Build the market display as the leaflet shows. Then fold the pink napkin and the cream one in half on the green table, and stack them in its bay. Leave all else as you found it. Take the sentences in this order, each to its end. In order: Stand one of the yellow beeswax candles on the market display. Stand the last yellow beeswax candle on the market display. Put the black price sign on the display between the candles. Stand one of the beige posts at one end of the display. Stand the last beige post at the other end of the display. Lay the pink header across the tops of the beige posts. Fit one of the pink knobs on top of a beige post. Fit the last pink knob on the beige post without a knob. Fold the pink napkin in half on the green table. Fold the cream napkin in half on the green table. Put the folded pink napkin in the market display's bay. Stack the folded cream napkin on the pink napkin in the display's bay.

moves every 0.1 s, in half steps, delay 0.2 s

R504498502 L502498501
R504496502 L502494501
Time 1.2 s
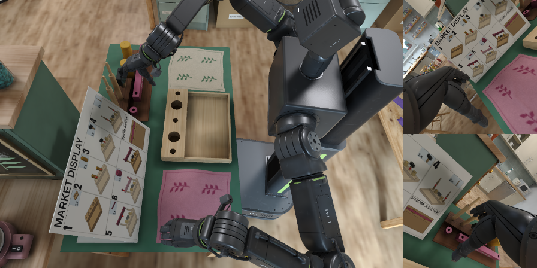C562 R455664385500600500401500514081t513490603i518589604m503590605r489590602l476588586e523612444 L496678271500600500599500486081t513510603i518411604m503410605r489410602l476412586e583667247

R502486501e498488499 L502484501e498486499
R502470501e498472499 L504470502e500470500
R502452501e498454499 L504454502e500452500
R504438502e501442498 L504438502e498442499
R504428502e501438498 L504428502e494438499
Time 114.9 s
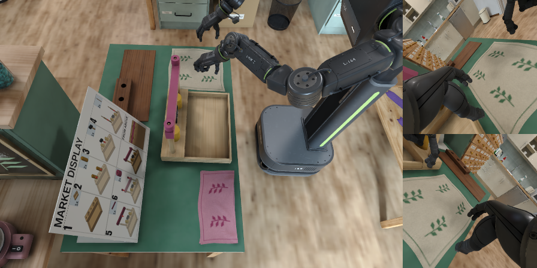C562 R517698478500600500402500482061t513502605i520576606m505576605r492534555l482533550e587622533 L515698429500600500597500477062t513498604i520424605m505424605r492467555l482468550e582641363

R501500503 L501500503t500498500i500501500m500501500
R494508499500504500500t500505500i500495500m500494500 L494508499500496500500t500492500i500507500m500506500
R483520498500510500500t500511500i500489500m500488500 L485522499500490500500t500487500i500512500m500512500
R465542497500518500500t500511500i500489500m500488500 L467542498500480500500t500487500i500512500m500512500
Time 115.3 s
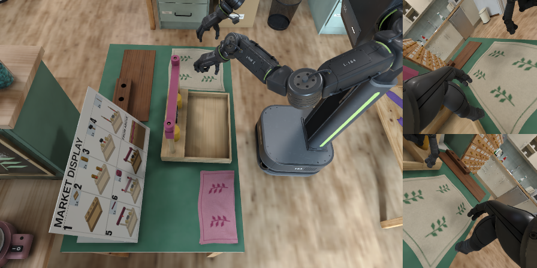C562 R517698478500600500402500482061t513503605i520576606m505576605r492534555l482533550e587622533 L515698429500600500597500477060t513497604i520424605m505424605r492467555l482468550e581642363

R449560497500526500500t500511500i500489500m500488500 L453560499500472500500t500488500i500512500m500512500
R442576498500530500500t500510500i500488500m500488500 L447576501499470502500t500490500i500512500m500512500
R446584498500528500500t500510500i500488500m500489500 L452584501499472502500t500491500i500510500m500511500
R462576498501520503500t500510500i500493500m500495500 L466578500499480502500t500493500i500505500m500505500
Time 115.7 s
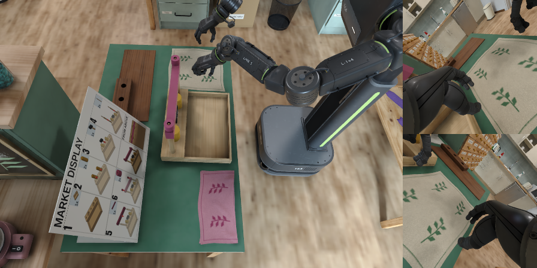C562 R511705478500600500400500491034t513515605i520563606m505561605r492534555l482533550e584628526 L510704429501600500599499487031t513482604i520439605m505439605r492467555l482468550e581645371

R480564498t500504500i500496500m500497500 L484566500501488503500t500497500i500503500m500504500
R494546499t500504500e497532464 L496546500t500497500
R500530500t500504499i499496499m500496499 L503532499t500498499i499503499m500503499
R503518499t500502500i500499500m500499500 Lt500499500i500501500m500501500
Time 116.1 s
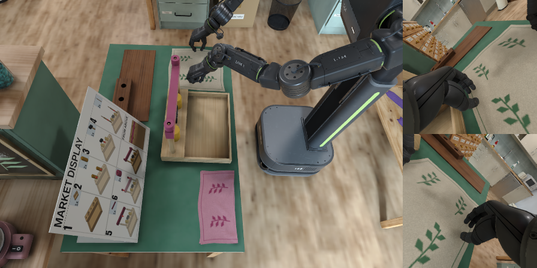C562 R505716478500600500400500502016t513524605i520553606m505553606r492534555l482533550e582636517 L504716429501600500600499497016t513475604i520447605m505447605r492467555l482468550e581650380

R503508499500500500500 L503510499
Ri500501500 Lm500499501
R502504501 L500502500t500498500i500501500m500502500
R502498501i500501500 L501496498t500493498i499504499m500504499r500499498l500499498
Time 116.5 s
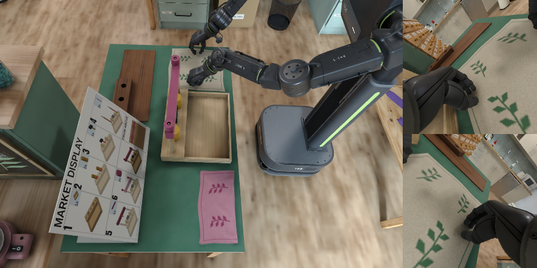C562 R505719478500600500400500502012t513527605i520551606m505552605r492534555l482533550e582637516 L504719429500600500600500498012t513473604i520449605m505449605r492467555l482468550e582651381

R502492501 L501490498t501491497i499505498m500505498r500500497l501500498
Rt499499500 Lt500494498i500503499m500503499l501500498
Lt499506502i501496501m500496501r500500502l500500501
R504492500 L504492500r500500502
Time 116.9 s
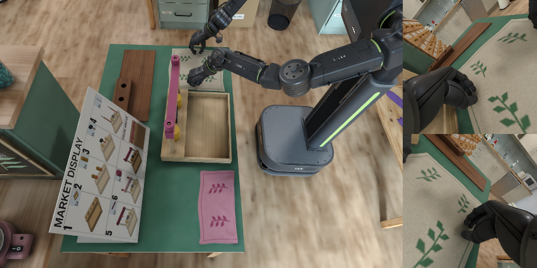C562 R505719478500600500400500502013t513527605i520552605m505552605r492534555l482533550e582637516 L504719429500600500600500498001t513467602i519453604m505453604r492466553l483467548e581651380

hold
Lr500500501l500500501
Rt501500500
Rt501497500i500503500m500504500 Lt500503500i500497500m500496500
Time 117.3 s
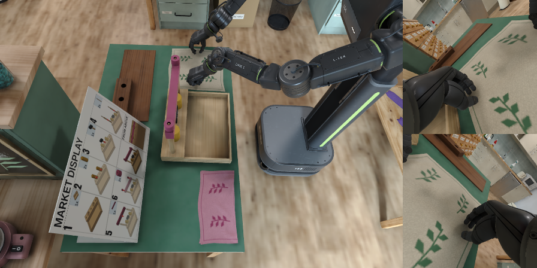C562 R505718478500600500400500502013t512526605i520552605m505552605r492534555l482533550e582636517 L504718429500600500600500498013t512474605i520448605m505448605r492466555l482467550e581651380

R503500499t500493500i500507500m500507500 L503500499t500507500i500493500m500493500
Rt500494500
R503502499 L503502499m500496500
R503504499 L503504499
R503508499 L503508499
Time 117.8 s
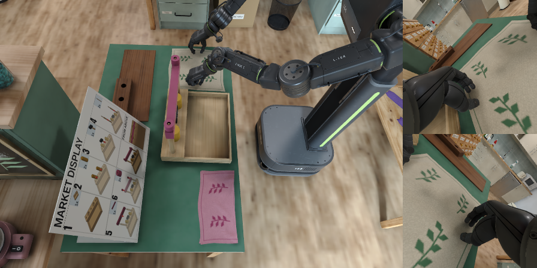C562 R505718478500600500400500502025t512520605i520558605m505558605r492534555l482533550e582636516 L504718429500600500600500498025t512480605i520442605m505442605r492466555l482467550e581651380

R502510496 L504510497
L502508496
Lt501500500
Rm500501500 L501506498
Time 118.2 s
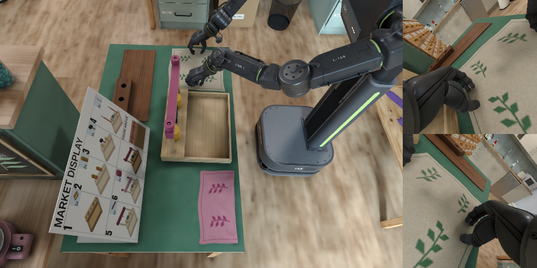C562 R505719478500600500400500502026t512520605i520559605m505559605r492534555l482533550e582637516 L504719429500600500600500498026t512480605i520441605m505441605r492466555l482467550e582651380

Lt500501500
R503506499t501499500
hold
Rt501504500i500496500m500497500 Lt500497500i500503500m500503500
Rt501505500i500495500m500495500 Lt500496500i500504500m500504500
Li500505500m500504500
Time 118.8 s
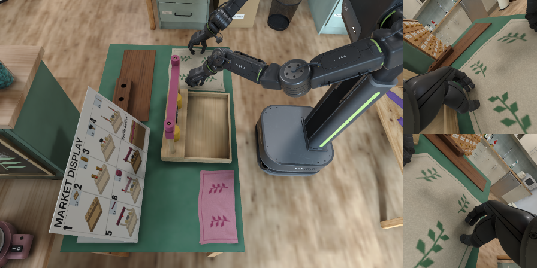C562 R505719478500600500400500502026t512520604i520559605m505559605r492534555l482533550e582637515 L504719429500600500600500497026t512480604i520442605m505442605r492466555l482467550e582651381

Rt501505500i500495500m500495500 Lt500495500i500505500m500504500
Ri500495500m500495500 Lt500495500i500505500m500504500
Rt500504500i500495500 Lt500495500i500504500m500504500
Ri500499500m500499500 Lt500494500m500503500
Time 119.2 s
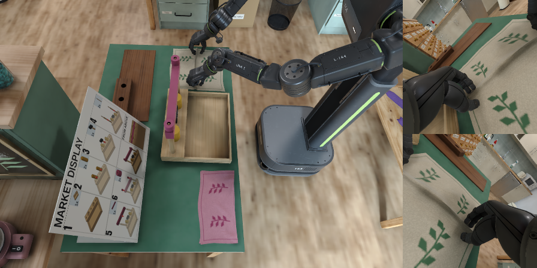C562 R505719478500600500400500502016t512524605i520553605m505552605r492534555l482533550e582637515 L504719429500600500600500497019t512478605i520448605m505447605r492466555l482467550e582651381

Rt501506498i500497499m500498499 Lt500493499m500502500
Rt501512497i499495498m500495498r500500498l501500498 Lt501493498i499503499m500502499
Rt502514496i499493498m500494498 Lt501488497i499505499m500504499r500500498l500500498
Rr500500497 Lt502486496i499507498m500506498
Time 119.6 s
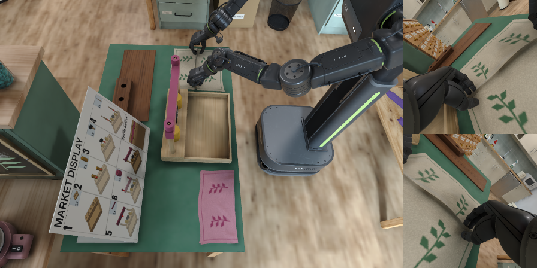C562 R505719478500600500400500502006t513530603i520548604m505549604r492534555l482533550e582637515 L504719429500600500600500497012t512474605i520450605m505450605r492466555l482467550e582651381

Rm500497499l501500498 Lr500500497l501500498
R504502500t501507498i500497499m500496499r500500498 L504500497t501493498i499504499m500504499l501499498
R504494500t500506498r500500498l500500498 L504494497t500495498r500500498
R504490500t500505498m500497499r500500498l500500498 L504488497t500496499i499503500m500501500r500500498l500500498
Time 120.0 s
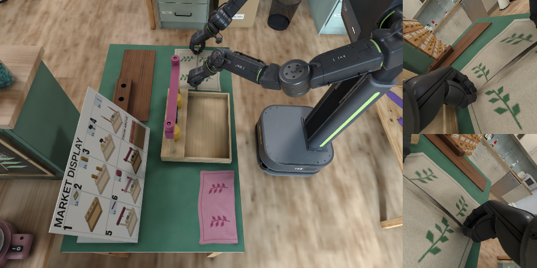C562 R505719477500600500400500502000t513534603i519546604m505546604r492534552l483533547e582637515 L504719429500600500600500498000t513466603i520455604m505455604r492466553l483467548e582651381

R503488499t500502500i499498500m500498500r500500498 Lt500498500i500502500r500500498l500500498
Rt499500500i500499500m500499500r500500498l500501498 L503490499t500500501m500500501r500500498
Rt500499500m499500500r500501499l500501499 Lt500501501r500499499
Rt500499500i500499500l500501500
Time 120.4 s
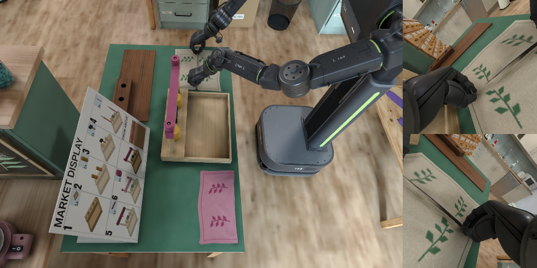C562 R505718477500600500400500502000t513534603i519546605m505546605r492534550l482533545e582637516 L504718429500600500600500498000t513466603i519455605m506455604r492466550l482466545e582651380

Rr500501501l500500501 Li500501500r499499501l500500501
Rt500499501i500500501r500500502l500500502
Rm501501501r500500502l500500502 Lr500500502l500500502
Rt500498501i500501501 Lt500501500m500499500
Rt499493501i500507501m501507501r500500502l500500501 L503496499t500507501i501493501m500493501r500500502
R502496501t499485501i500516501m500515501r500499502l500499502 Lt499516501i501483501m500484501l500501502
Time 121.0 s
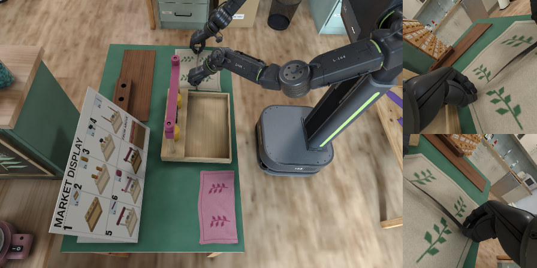C562 R505718477500600500400500502002t513532604i520546605m505546605r492534551l482534547e582636516 L504718429500600500600500498000t513467604i520456605m505455605r492466552l482466547e582651380

Rt500482500i500519499m500519500r500499504l501499503 L503494499t500519500i500479500m500480500r500500502l500501502
Ri500514499r500499502 Ll500501502
R503496499r500500502 Lr500500502
Rt500497500l500500501 Lt500503500i500497500
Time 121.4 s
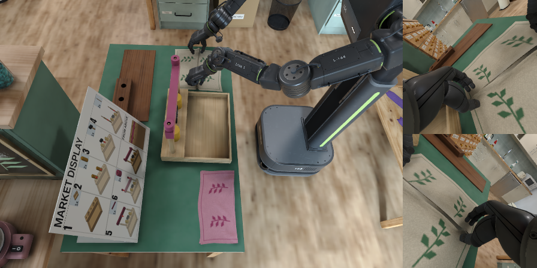C562 R505717478500600500400500502036t513515605i520564605m505564605r492533555l482533549e582636516 L504717429500600500600500498036t513485605i520437605m506436605r492466554l482467549e581651379

R504498500 L503500499
R504502500 L503502499
R504506500 L503506499
R503508499 L503508499
R503512499 L503510499
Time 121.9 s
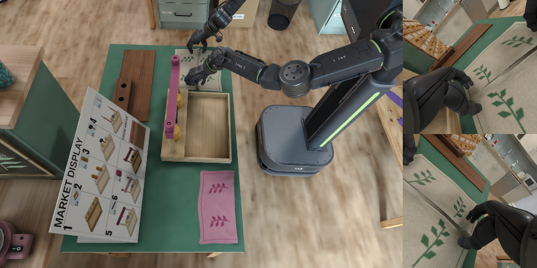C562 R505717478500600500400500502042t513512605i520566605m506567605r492534556l482533550e582636516 L504717429500600500600500498042t513488604i520434605m506433605r492466555l482468549e582651379

R502512501 L503510499
L503508499
L503506499501498498500
hold
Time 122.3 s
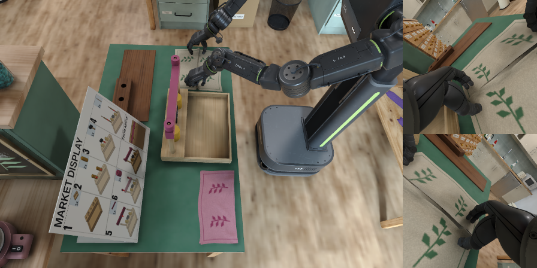C562 R505719478500600500400500502042t513512605i520566605m505566605r492534556l482533550e582637516 L504719429500600500600500498042t513488604i520434605m506433605r492466555l482468549e582651380

hold
Ri500501500
Lt500501500m500500501
Rt500505500i500496500m500497500 Lt500496500i500504500m500503501
